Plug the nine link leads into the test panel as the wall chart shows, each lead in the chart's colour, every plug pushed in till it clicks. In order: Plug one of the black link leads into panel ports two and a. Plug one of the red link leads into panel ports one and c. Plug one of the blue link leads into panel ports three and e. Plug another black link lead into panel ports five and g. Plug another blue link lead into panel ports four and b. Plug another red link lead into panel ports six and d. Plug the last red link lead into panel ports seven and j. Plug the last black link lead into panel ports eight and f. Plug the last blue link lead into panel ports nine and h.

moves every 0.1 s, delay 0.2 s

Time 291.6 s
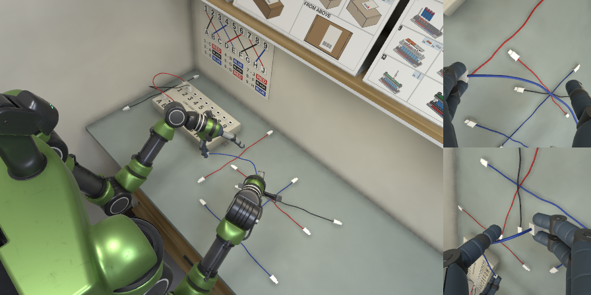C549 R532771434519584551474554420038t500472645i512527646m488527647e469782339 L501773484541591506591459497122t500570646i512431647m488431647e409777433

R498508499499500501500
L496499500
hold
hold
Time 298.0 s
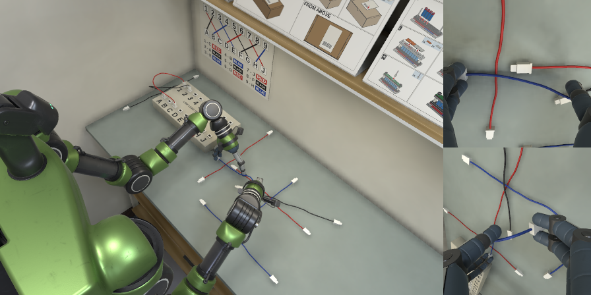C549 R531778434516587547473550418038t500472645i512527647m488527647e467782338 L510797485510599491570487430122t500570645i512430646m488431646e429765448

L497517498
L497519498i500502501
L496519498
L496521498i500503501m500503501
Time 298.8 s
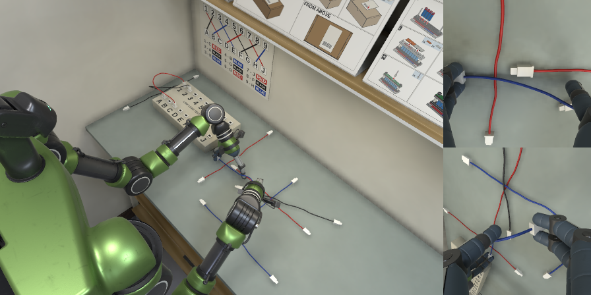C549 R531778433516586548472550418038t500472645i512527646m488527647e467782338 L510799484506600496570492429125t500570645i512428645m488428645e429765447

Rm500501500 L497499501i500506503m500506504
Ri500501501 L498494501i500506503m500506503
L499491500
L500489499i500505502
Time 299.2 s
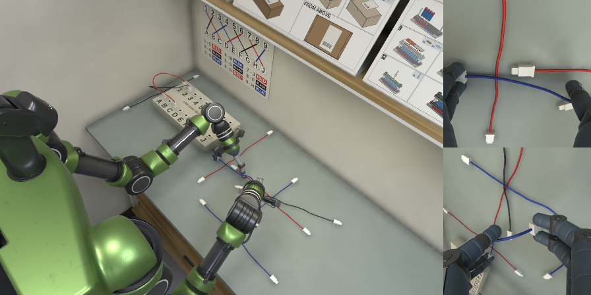C549 R531778434516587547473550418038t500472645i512527646m488527647e468782338 L510799485507600494570491429123t500570645i512430646m488430647e429765447

Rm500499500 L500490499i500503501
Ri500499500 Li500501500
Lm500499500
Li500499499m500499499
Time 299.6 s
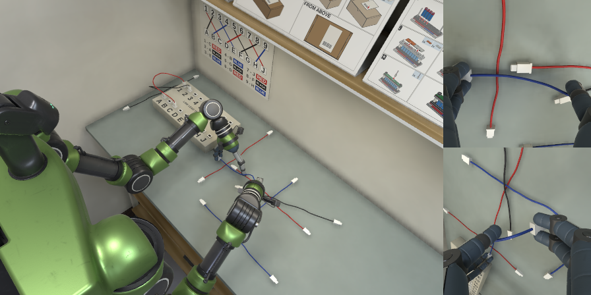C549 R531778434516587547473550418039t500472645i512528647m488528647e467782338 L510796485509599491570487430118t500570645i512435648m488435648e429765448

Li500498499m500498499
Li500497499m500498499
Li500497499m500497499
hold
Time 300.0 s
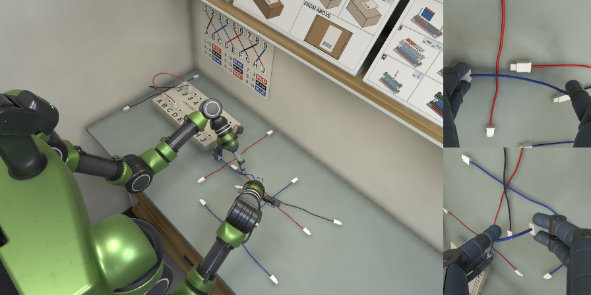C549 R531778434516587547473550418038t500472645i512527647m488527647e467782338 L510796485510599490570486430119t500570645i512434648m488434648e429765448

Rm500499500 L500494499i500498499m500498499
L500488499m500498499
L500480497
L501477496
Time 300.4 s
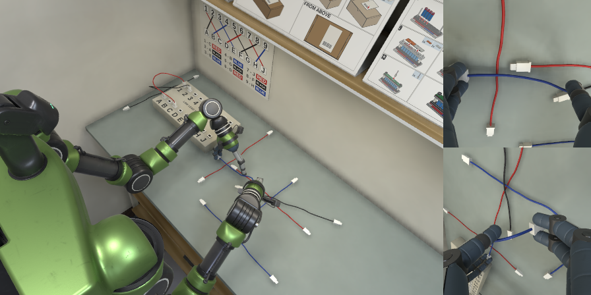C549 R531778434516587547473550418038t500472645i512527647m488527647e467782338 L510795485510599490570486430122t500570645i512431647m488431647e429764448

L500481496
hold
hold
hold
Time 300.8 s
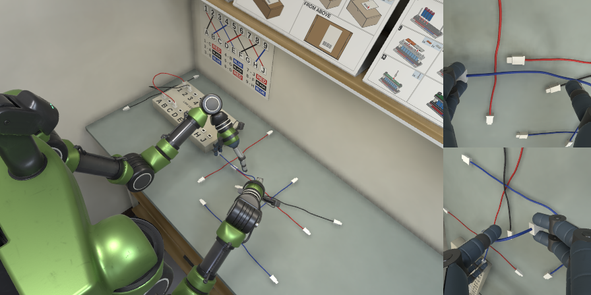C549 R531778434516587547473550418038t500472645i512527647m488527647e467782338 L510789484510599490570486430123t500570645i512430646m488430646e430763449

hold
R498487499502500498500 L500488500502495496500
R497476498504500496500 L499477501505490492500m500501500
R496470499506500495500i500500499 L496467503506481489500
R496474499505500496500 L491466505504474487500
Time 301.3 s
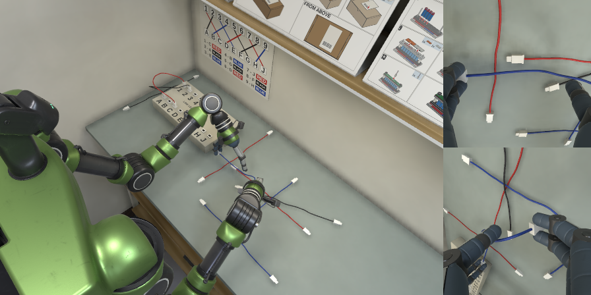C549 R531777434516586548473550418038t500472645i512527647m488527647e467782338 L510788484511599491570486430123t500570645i512430646m488430646e430764449

R496485501m500500499 L485471507500468486500i500501500
R497496503 L480478508497466486500
R497507504499500501500 L476486508494465487500
R497514505497500502500i500501501 L472490508492466487500
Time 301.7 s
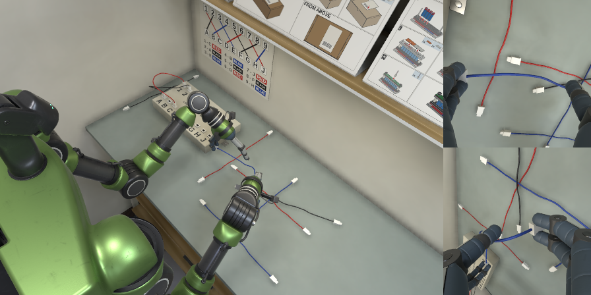C549 R530769434520583552475556421037t500472645i512527646m488527647e468782338 L509777486525597500584479449122t500570645i512431646m488431646e424769444

R497519505496500503500 L467494508490466486500
R497521505496500504500 L463495507490468486500
R497518504497500503500m500499500 L463494506491472487500
R497513504497500502500m500499501 L468493503493478489500
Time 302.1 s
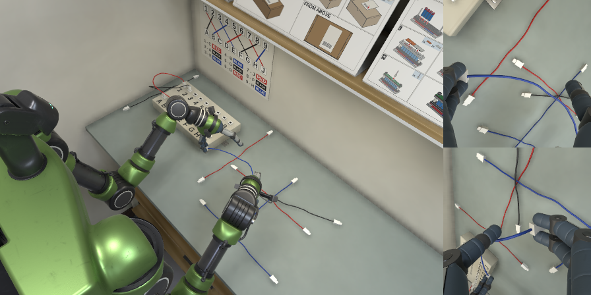C549 R529772436519584550474554420038t500472645i512527646m488527646e467782338 L501773489538592505592463487122t500570645i512431646m488431646e412776437

R497507502 L479494501496486493500i500499501m500500501
L489497500
hold
hold
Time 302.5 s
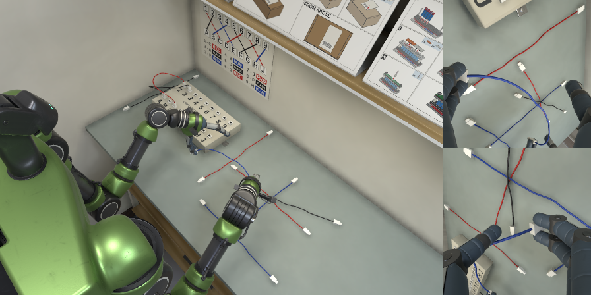C549 R528777437516587547473550418038t500472645i512527647m488527647e468782339 L490771490548587509586451515122t500570645i512431646m488431646e401780429

Li500501500
Ri500499500 L499499499
Lt500491500i500498499m500499499
Lt500495501i500501500m500502500
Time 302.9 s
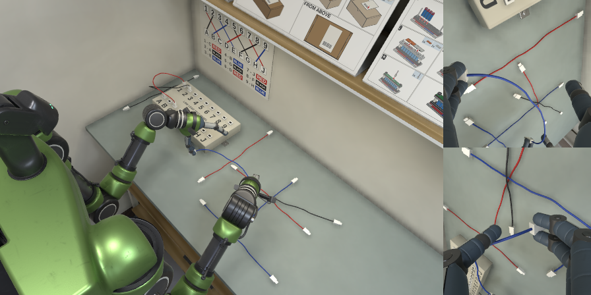C549 R528778437516587547473550418038t500472645i512527647m488527647e467782339 L490771490549587510585450517122t500570645i512431647m488431647e401780428

Lt500484504i500511503m500511503
Lt500473503i500523504m500523504
Lt500463501i500530504m500530504
Ri500501500 Lt500470499i500524502m500524502
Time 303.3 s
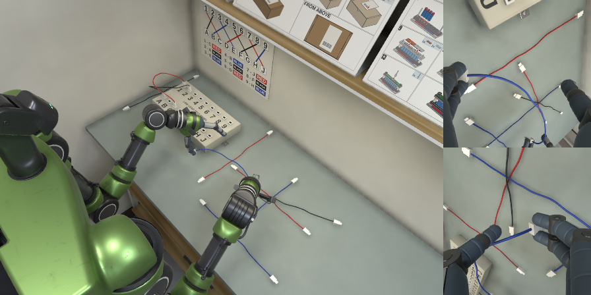C549 R528778437516587547473550418037t500472645i512526647m488527647e467782339 L489771490549587510585450517113t500563647i512433648m488433647e401780428

Rm500500499 Lt500476493i500523497m500523497
Lt500523497i500488494m500488494
Lt500533498i500475493m500475493
Li500469494m500469494
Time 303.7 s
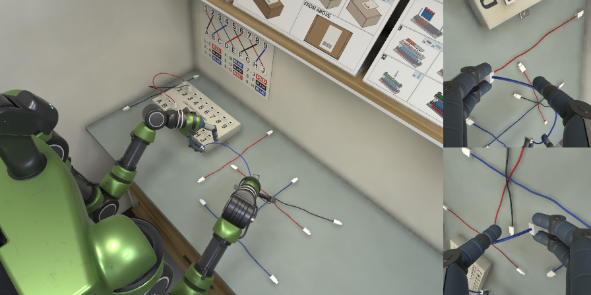C549 R528778437516587547473550418037t500472645i512527647m488527647e467782339 L489771490549587510585450517045t500525647i512463651m488463651e401780428

Li500477495m500477495
Li500486496m500486496
Lt500502500i500493498m500493498
Li500499500m500499500
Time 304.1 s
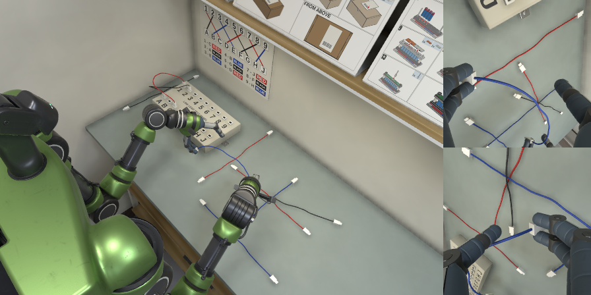C549 R528778437516587547473550418038t500472645i512527647m488527646e467782339 L489771490549587510585450517102t500557645i512437644m488437644e401780428

Rm500500501 Li500503501m500503502
Li500505502m500505503
Li500507503m500507503
Li500507503m500507503
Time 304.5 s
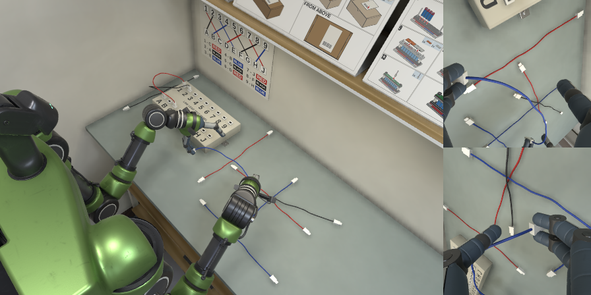C549 R528778437516587547473550418038t500472645i512527647m488527646e467782339 L489771490549587510585450517110t500559645i512432643m488432643e401780428

Li500507503m500507502
Li500506502m500506502
Li500505501m500505501
Rm500499499 Li500504501m500504501
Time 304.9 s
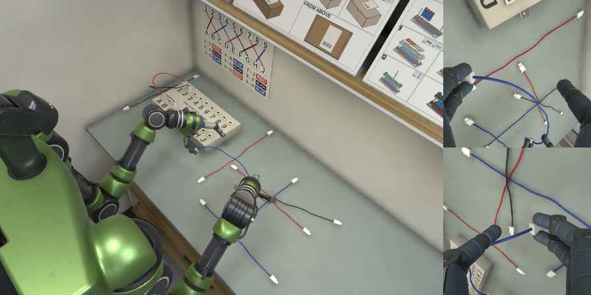C549 R528778437516587547473550418038t500472645i512527647m488527647e467782339 L489771490549587510585450517103t500559645i512439646m488439646e401780428

hold
hold
hold
hold
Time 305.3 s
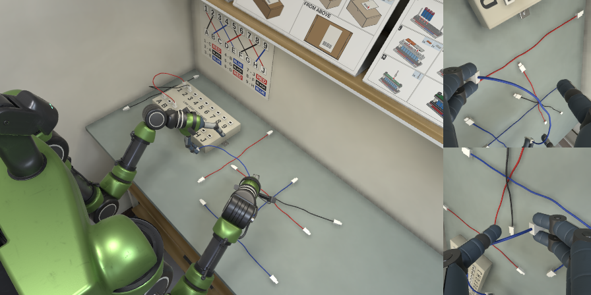C549 R528778437516587547473550418038t500472645i512527647m488527647e467782339 L489771490549587510585450517098t500559645i512444647m488444647e401780428

Lt500491500i500498499m500499499
Lt500496501i500501500m500501500
Lt500485501i500510501m500510501
Lt500474499i500522500m500521500
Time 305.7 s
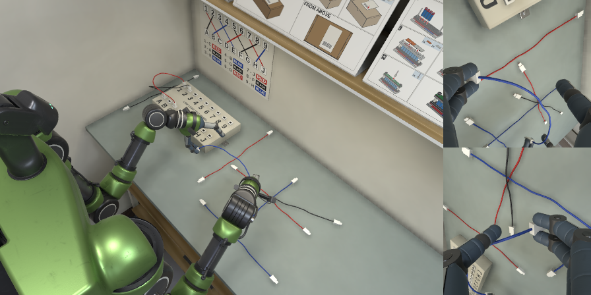C549 R528778437516587547473550418038t500472645i512527647m488527646e467782339 L489771490549587510585450517094t500555646i512444647m488444647e401780428

Lt500464495i500529499m500529499
Li500522498m500522498
Lt500515500i500491499m500492499
Ri500500499m500500501 Li500481499m500481499
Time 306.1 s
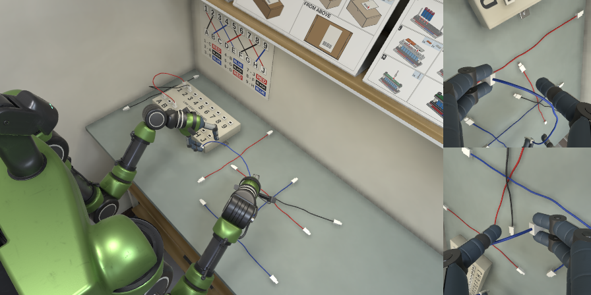C549 R528778437516587547473550418038t500472645i512527647m488527646e467782339 L489771490549587510585450517043t500526644i512466647m488466647e401780428

Li500478499m500478499
Li500485498m500485498
Li500491499m500491499
hold
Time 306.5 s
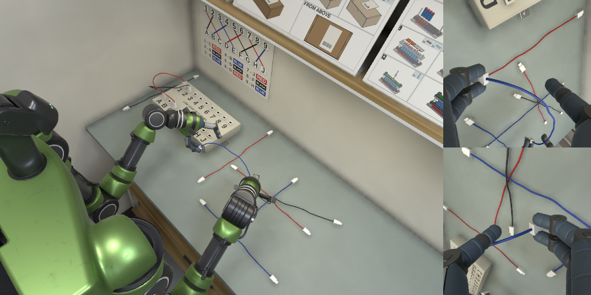C549 R528778437516587547473550418038t500472645i512527646m488527647e467782339 L489771490549587510585450517076t500545645i512452646m488452646e401780428

Ri500500501 Li500499500m500499500
Rm500500499 Lt500495500i500501501m500501501
Li500503501m500503501
Lt500495500
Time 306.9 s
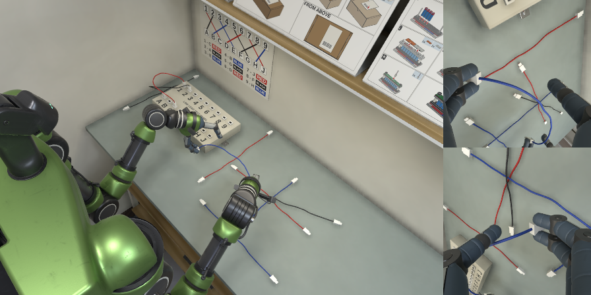C549 R528778437516587547473550418038t500472645i512527646m488527647e467782339 L489771490549587510585450517084t500547645i512446645m488446645e401780428

Lt500495500
Lt500495500
Lt500492499i500508500m500508500
Lt500481496i500518500m500518500
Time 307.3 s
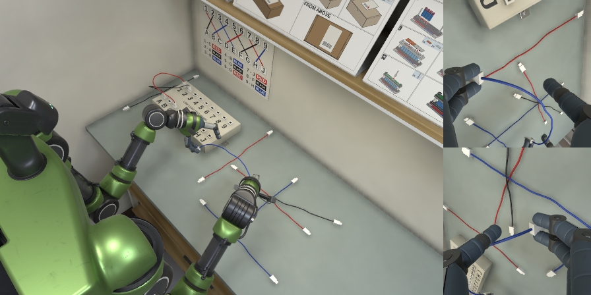C549 R528778437516587547473550418038t500472645i512527647m488527646e467782339 L489771490549587510585450517075t500540645i512448646m488448646e401780428

Lt500470491i500527498m500527498
Lt500472490i500525497m500525497
Lt500514503i500501500m500501500
Lm500492502
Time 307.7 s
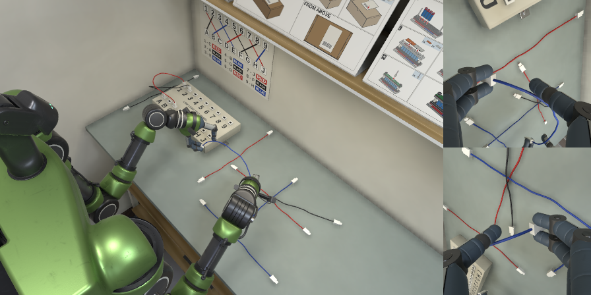C549 R528778437516587547473550418038t500472645i512527647m488527646e467782339 L489771490549587510585450517033t500518640i512468646m488467646e401780428

Li500487502m500487502
Rm500499501 Li500491501m500491501
Li500494501
hold
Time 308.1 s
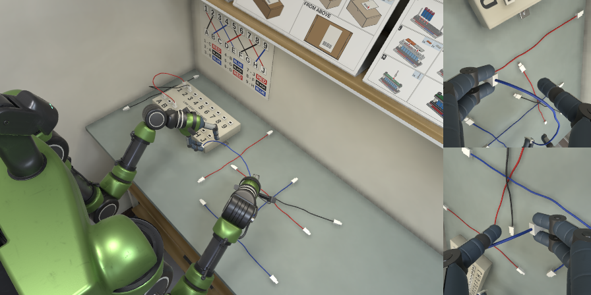C549 R528778437516587547473550418038t500472645i512527647m488527646e467782339 L489771490549587510585450517055t500535645i512464646m488464647e401780428

Li500499500m500499500
Li500501500m500501500
Rm500500499 Lm500502500
Ri500500499 Li500502500
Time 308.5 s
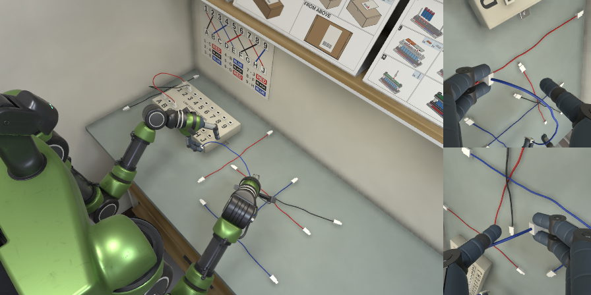C549 R528778437516587547473550418038t500472645i512527647m488527647e467782339 L489771490549587510585450517060t500537645i512460647m488460647e401780428

Li500503500m500503500
Lm500503500
Li500503500m500503500
Li500502499
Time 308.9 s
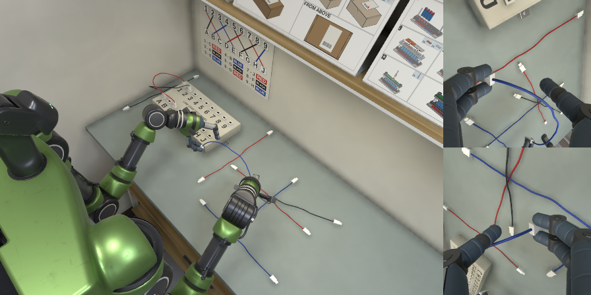C549 R528778437516587547473550418037t500472645i512527646m488527646e467782339 L489771490549587510585450517058t500537645i512462647m488462647e401780428

Ri500500501 Li500502499m500502499
hold
hold
hold
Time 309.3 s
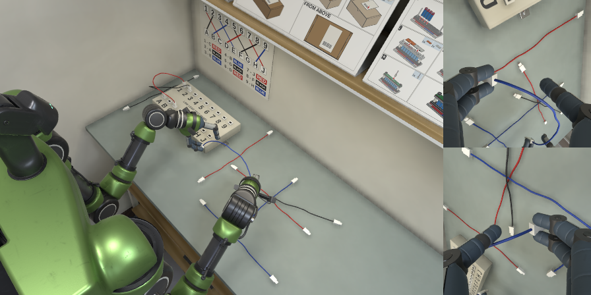C549 R528778437516587547473550418038t500472645i512527646m488527646e467782339 L489771490549587510585450517055t500537645i512465646m488465647e401780428

hold
Lt500495500
hold
hold
Lt500495500
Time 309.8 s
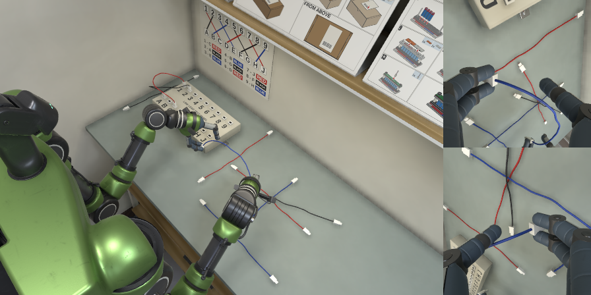C549 R528778437516587547473550418038t500472645i512527647m488527646e467782339 L489771490549587510585450517053t500535645i512465646m488465646e401780428

Ri500501500 Lt500495500
Rm500500501
Li500503500m500503500
Lt500488496i500512498m500511498
Lt500477491i500521496m500521496
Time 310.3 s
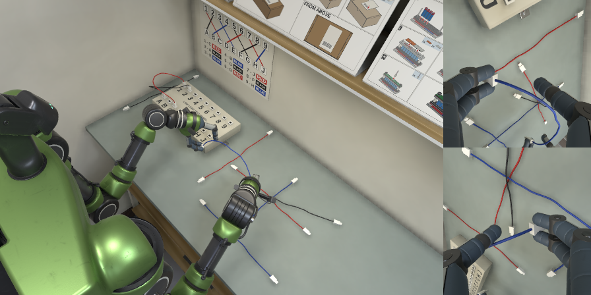C549 R528778437516587547473550418038t500472645i512527647m488527647e467782339 L489771490549587510585450517047t500529645i512465646m488465646e401780428

Lt500471486i500525493m500525493
Rm500500499 Lt500477490i500521494m500522494
Lt500519508i500491504m500491504
Lt500530512i500484506m500484506
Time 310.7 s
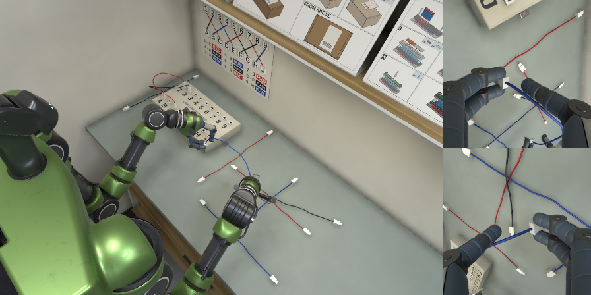C549 R528778437516587547473550418038t500472645i512527647m488527647e467782339 L489771490549587510585450517010t500509638i512482643m488482643e401780428

Lt500533510i500482505m500483505
Rm500499500 Lt500513503i500487503m500488503
Ri500500499 Lt500499500m500493501
Lt500494499i500497500
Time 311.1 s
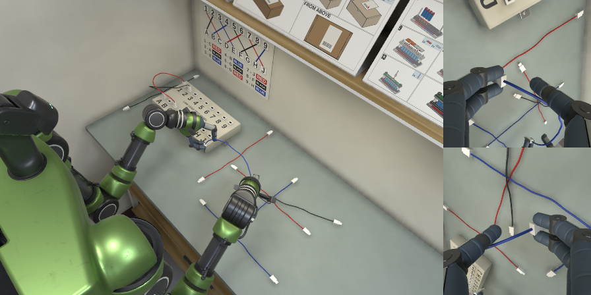C549 R528778437516587547473550418038t500472645i512527647m488527646e467782339 L489771490549587510585450517039t500529646i512473647m488473647e401780428

Li500500499m500500499
Li500502499m500502499
Li500504499m500504499
Ri500500501 Li500504500m500504500
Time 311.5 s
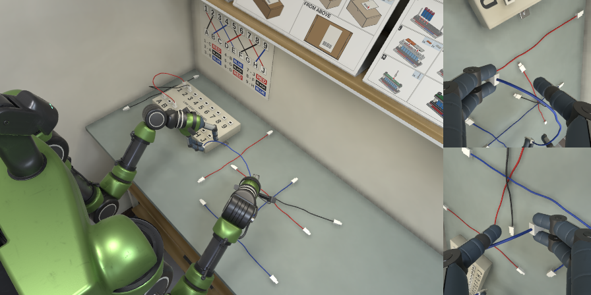C549 R528778437516587547473550418038t500472645i512527646m488527647e467782339 L489771490549587510585450517045t500528646i512467648m488467648e401780428

Li500505499m500505499
Li500504499m500505499
Li500504499
Lm500503500
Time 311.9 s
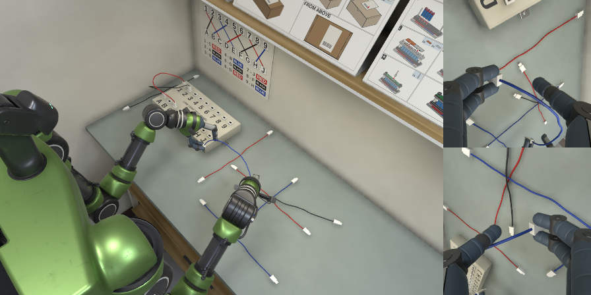C549 R528778437516587547473550418038t500472645i512527646m488527647e467782339 L489771490549587510585450517040t500528646i512471647m488471647e401780428

hold
hold
Li500501500
R498495501501499500500 L500495499501500499500
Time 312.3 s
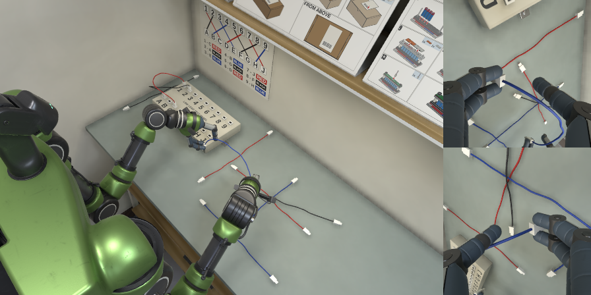C549 R528778437516587547473550418038t500472645i512527647m488527647e467782339 L489771490549587510585450517037t500528646i512474647m488474647e401780428

R494484506503498498500 L501484498503500497500
R488472512506494495500 L502473499505500495500
R478464518511486490500 L502466504507500493500i500499500
R471463522515479487500 L501465510508498492500
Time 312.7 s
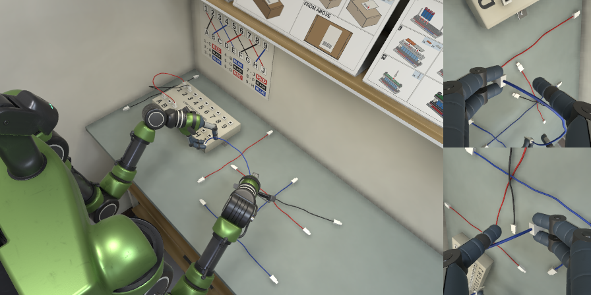C549 R527775438516586549474551418038t500472645i512527647m488527647e468782339 L490769490550586511584449516036t500528646i512475647m488475647e401780428

R468466523519475486500 L499468518507497491500m500499500
R468470522522475486500 L497472523507496491500
R471474521525478488500 L495476529506495491500m500499499
R473477522527483491500 L494479533506494491500
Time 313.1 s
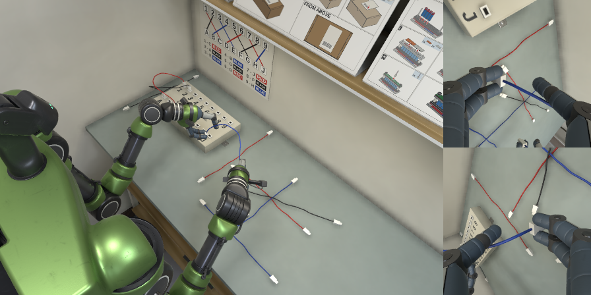C549 R519764446515574565500566425038t500472645i512527647m488527647e467782339 L490758494557580519579440514036t500528646i512474647m488475647e402780430

R477478525529489495500 L493481538505492491500
R479480530529495499500 L492483544505491491500
R481482539528502505500 L490484553505490491500i500499500
R483485548524509510500 L489486561505489491500
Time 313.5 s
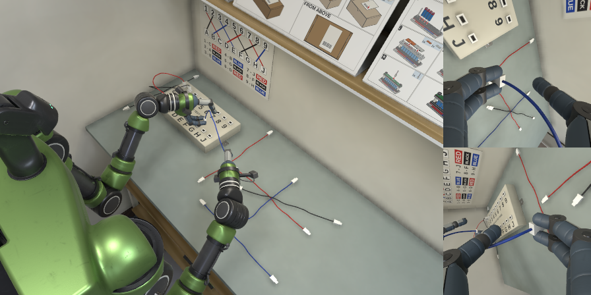C549 R510756454507550586520584450038t500472645i512527647m488527647e465782336 L489751505563573528572432515037t500528646i512474647m488474646e403779434

R485489554518514514500 L487489565504488491500m500500501
R487493553511516515500 L488492560503489492500
R491496541506514514500i500500499 L490496546502491494500
R494497529503511511500 L493497532502494496500
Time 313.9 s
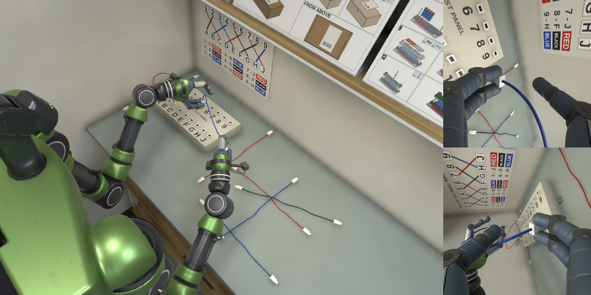C549 R504751470511528595506596472038t500472645i512527647m488527647e464782338 L485747525566565539562424520037t500528646i512474647m488473646e403777440

R496496521503509509500 L494499523501495498500
R496495518504509507500 L495498520501496498500
R496496521503510508500 L495499522500496498500
R496499530501514512500i500500501 L493502531500494497500
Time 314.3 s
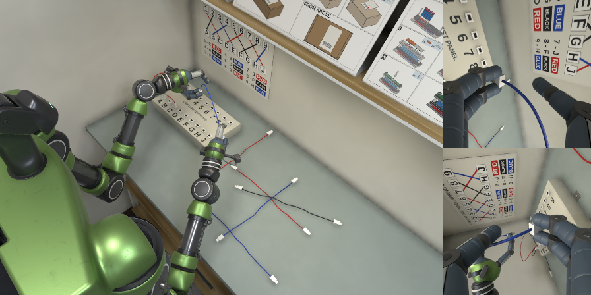C549 R503750481520526594490597476038t500472645i512527646m488527647e465781345 L483746537566561544557421523037t500528646i512473647m488474647e404775445

R494501541500519515500 L491504541500492496500
R491503551497523515500m500501500 L489507550499491496500i500501500
R488504557493526513500 L488511553498491496500
R486503561487527509500 L487514552497491497500
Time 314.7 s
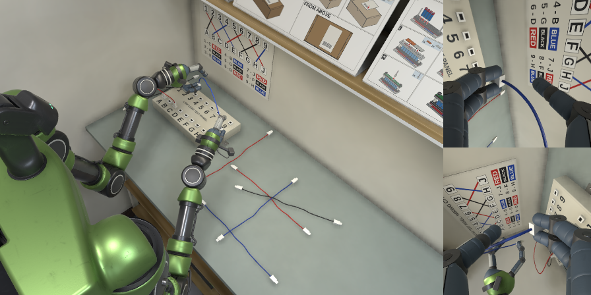C549 R502750492532527591474595481038t500472645i512527647m488527647e465779354 L481747548565559549553420527037t500528646i512473647m488474647e404773449

R486503562481527506500 L487517547497491498500m500501499
R487504558476523503500 L489518539497492499500
R488503551475518501500 L491518531497494499500
R490503540479511500500m500499500 L493518522496496500500
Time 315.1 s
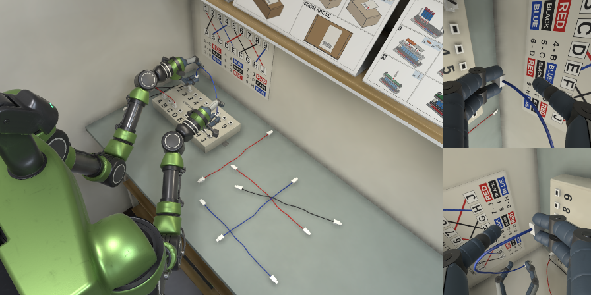C549 R498752512553543573459588477038t500472645i512527647m488527647e461768380 L476752565562558553547419534037t500528646i512474647m488474646e404770456

R493502530485505500500 L496515515496497501500
R496501517 L497510508i500499500
R499500507496500500500
Lm500500501
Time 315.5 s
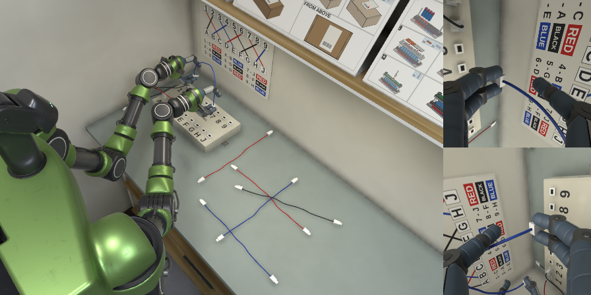C549 R495754525562557554455582464038t500472645i512527647m488527647e456749401 L474758573559561553546421540036t500528646i512474647m488474646e405767460

hold
Ri500501499 Lm500500501
hold
hold
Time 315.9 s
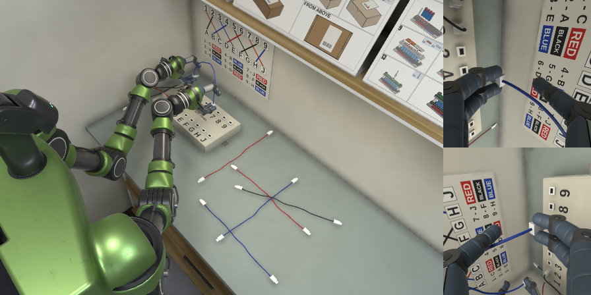C549 R495754526562559552455581462038t500472645i512527647m488527647e456745404 L474759574559561553546421541037t500528646i512474647m488474647e405767461

R500498498
L501498497
R500498497i500500501 Lm500500499
hold
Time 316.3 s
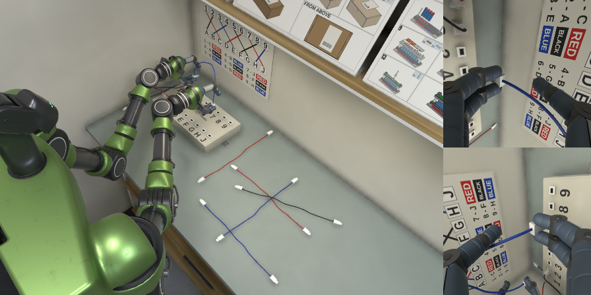C549 R495754526562559552455581462038t500472645i512527646m488527647e456745404 L474759574559561553546421541037t500528646i512474647m488474647e405767461

L500498498
hold
hold
L500505500
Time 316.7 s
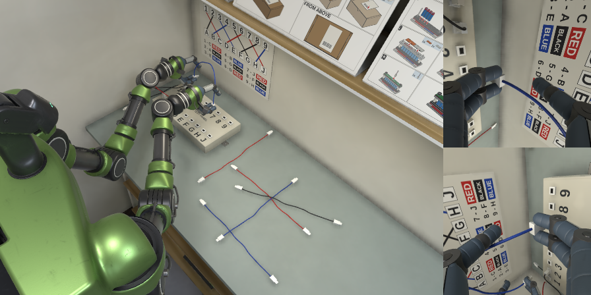C549 R495754526562559553455581462038t500472645i512527647m488527647e456745404 L474759574559561553546421541037t500528646i512474647m488474646e405767460

L500512501500500501500
L499518502
Ri500499500 L499520503499499501500
L499520503
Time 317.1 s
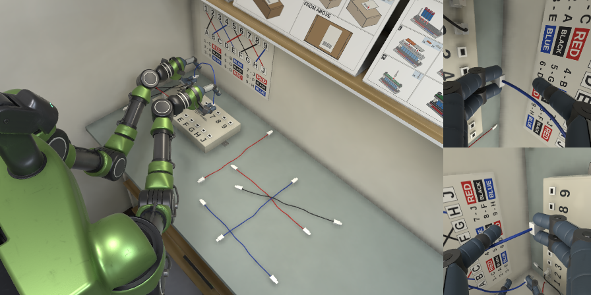C549 R495754526562559552455581462038t500472645i512527647m488527647e456746404 L474761574558562553546421541037t500528646i512474647m488474646e405767460

L499521503500499501500i500500501m500500501
L499521503
L499521503500499502500
L499520503i500501500
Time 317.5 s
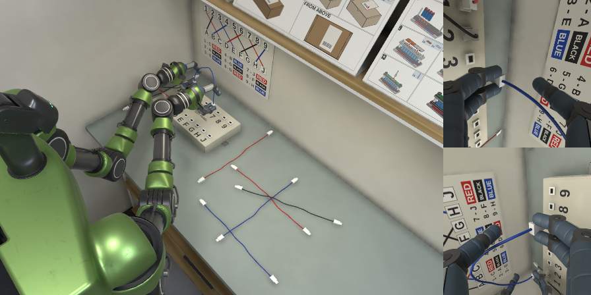C549 R495754526562559552455581462038t500472645i512527647m488527647e456746404 L474768576557563553547422542037t500528646i512473647m488473647e404767460

L500520503
L500517502i500501499
L500512500m500501499
L500507499
